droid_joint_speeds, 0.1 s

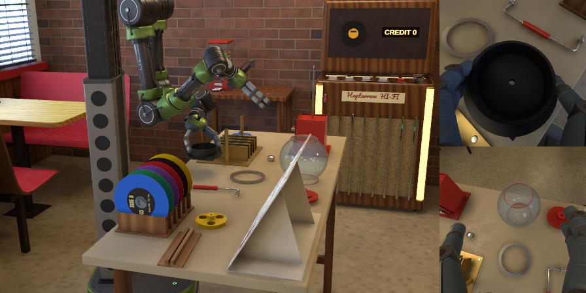R joints 29 1 132 61 -104 72, 522 -298 312, 74 4 -67, 5 -100 0, 126, tips 0 -75 145, 12 75 146, -12 74 146. L joints -47 -9 104 56 -75 46, 301 -198 100, 29 -69 -66, -92 -38 0, 104, tips 0 60 146, 12 -58 147, -12 -66 147. Torso joints 688. Base. Camera 420 -2177 690, -3 96 -28, 100 2 -2

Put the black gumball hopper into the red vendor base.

[0.00, 0.00, 0.00, 0.00, 0.00, 0.00, 0.00, 0.000, 0.000, 0.000, 0.000, 0.000, 0.000, 0.000, 0.000, 0.000, -0.12, 0.05, 0.60, -0.51, 0.12, 0.98, 0.29, 0.000, 0.000, 0.000, 0.000, 0.000, 0.000, 0.000, 0.000, 0.000, 0.000, 0.000, 0.000, 0.00]
